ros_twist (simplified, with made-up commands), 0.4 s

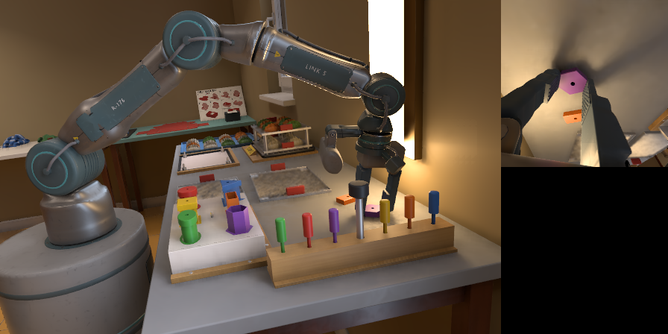R 635 -268 20, -7 18 -98, -95 29 12, 40. Base. Camera 197 -886 336, 28 92 -26, 94 -32 -11

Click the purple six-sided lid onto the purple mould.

twist: {linear: {x: -0.142, y: -0.005, z: 0.097}, angular: {x: -0.01, y: -0.01, z: -0.16}}
gripper: {position: 0.001}
cmd_vel: {linear: {x: 0.000, y: 0.000}, angular: {z: 0.000}}
